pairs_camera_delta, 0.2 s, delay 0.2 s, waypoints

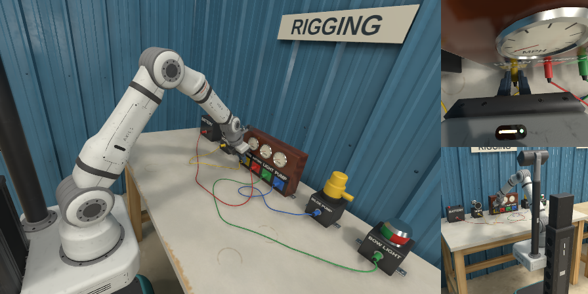R 109 61 974, 31 70 65, 56 41 -72, 14. Base. Camera 497, 13 -90 -42

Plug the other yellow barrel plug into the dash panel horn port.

position x=+11 y=-1 z=+8 rotation rx=+0.4 ry=+0.2 rz=-0.4 grip=-13 | base forward=+0 left=+0 turn_left=+0.0
